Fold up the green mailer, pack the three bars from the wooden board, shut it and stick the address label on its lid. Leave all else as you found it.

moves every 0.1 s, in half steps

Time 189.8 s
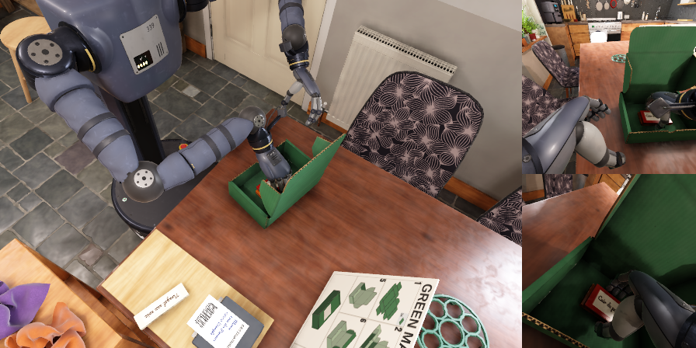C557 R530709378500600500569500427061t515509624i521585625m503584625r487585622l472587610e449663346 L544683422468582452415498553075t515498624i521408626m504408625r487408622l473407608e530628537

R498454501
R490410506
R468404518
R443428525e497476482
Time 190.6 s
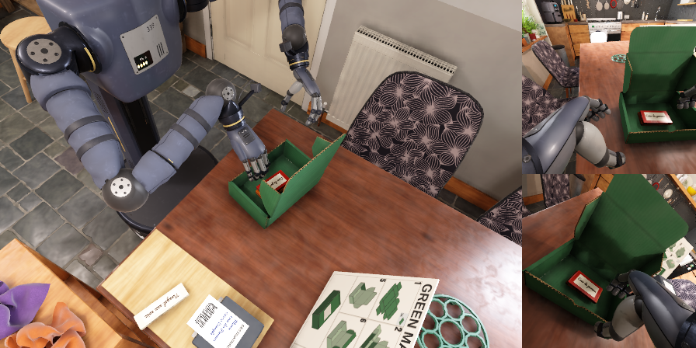C557 R509689377501600500569499427061t515509624i521585625m504584625r487585622l472587610e440657335 L544683422468582452415498553075t515498624i521408626m504408625r487408622l473407608e530628537

R414500430e402496443
R417502426e394492447
R420502423e388486454
R422502422499502502500e382480460
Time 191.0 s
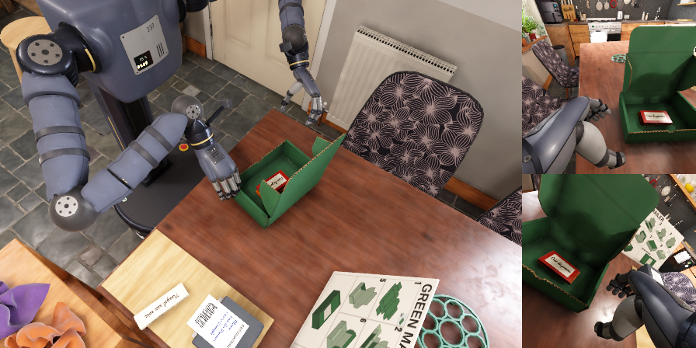C557 R491689362500600500569500427061t515509624i521585625m504584625r487585622l472587610e417655324 L544683422468582452415498553075t515498624i521408626m504408625r487408622l473407608e530629537

R425500420e378474469
R427500419500502500500e375468479
R427502419500502500500e370462488
R430502418500504500500
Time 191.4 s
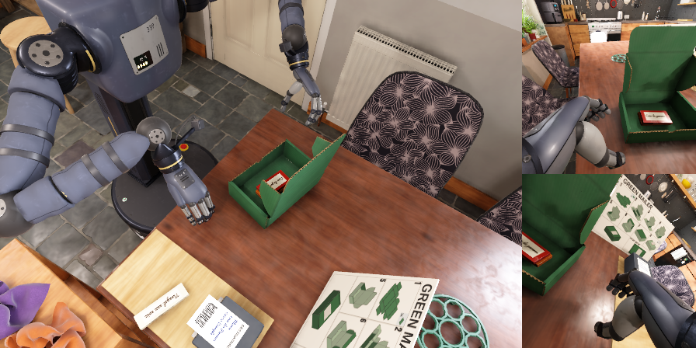C557 R475689344500600500568500426061t515509624i521585625m504584625r487585622l472587610e389649319 L544683422468582453415498553075t515498624i521408626m504408625r487408622l473407608e530629537

R433502414
R438502410500502500500
R446502406500504500500
R455500402t500502500i500499500r500499500l500499500
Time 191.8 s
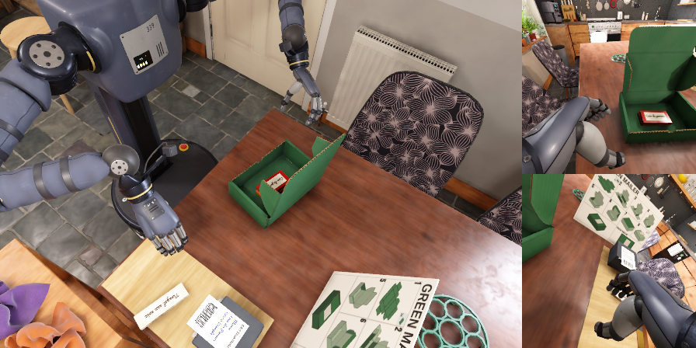C557 R461689325500600500566500425061t515509624i521585625m504584625r487585622l472587610e366639322 L544683422468582452415498553075t515498624i521408626m504408625r487408622l473407608e530628537

R471500396500504500500t500501500m500499500l500500499
R489500393500506500500t500501500m501500500l500499500
R503506393500506500500t500506500i500497500m501498500r500499500l500499500
R513514398t500501500i500499500m501500500
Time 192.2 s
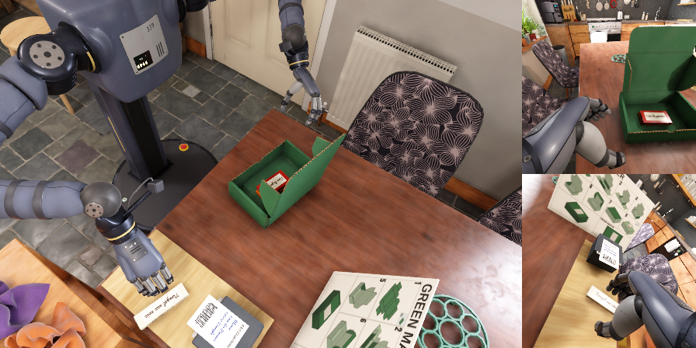C557 R458690302500600501563501422058t515511624i521583625m504584625r487584622l472586609e361636324 L544683422468582452415498553075t515498624i521408626m504408625r487408622l473407608e530628537

R512544422498504499500t500505500i500497500m500498500
R507568454t500498500i501500500m500499500
R504552480
R501520496i500501500
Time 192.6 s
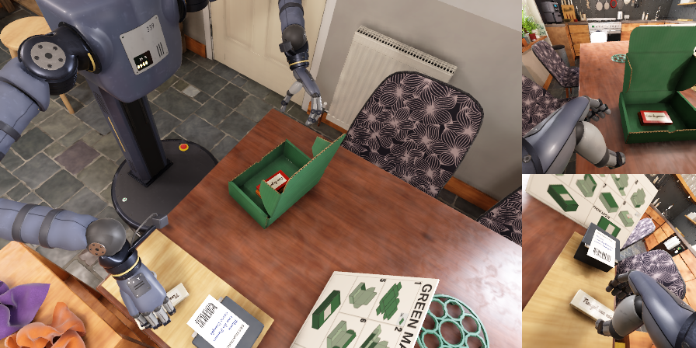C557 R459700290500600500562500421055t515512624i521582625m504582625r487583622l473585610e365640323 L544683421468582453415498553075t515498624i521408626m504408625r487408622l473407608e530628537

hold
hold
hold
hold
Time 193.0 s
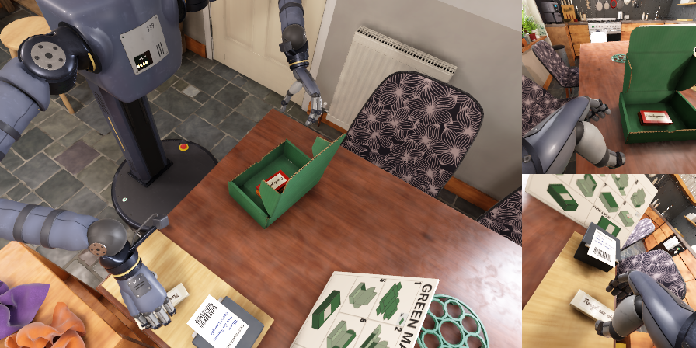C557 R459701290500600500562500421056t515511624i521582625m504582625r487583622l473585610e365640323 L544683422468582453415498553075t515498624i521408626m504408625r487408622l473407608e530628537

R499522502
R499542502500498500500e504506499
R500552500e509508498
R500548500
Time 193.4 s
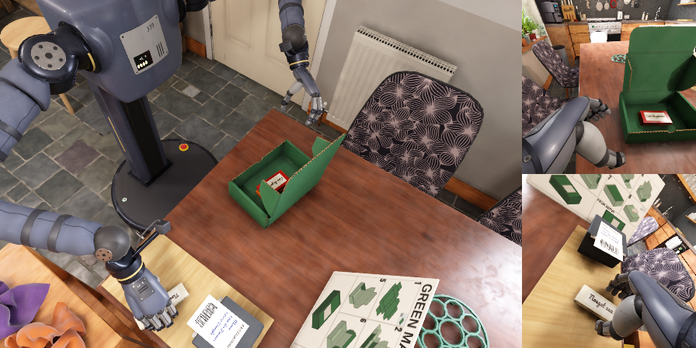C557 R459709290500600500562500422056t515511624i521582625m504582625r487583622l473585610e366641323 L544683422468582452415498553075t515498624i521408626m504408625r487408622l473407608e530628537

R499530502
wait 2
Rt500501500r500497500l500497500
R500502500t501507500i500496500m500498500
Rt501514499i500493500m500497500
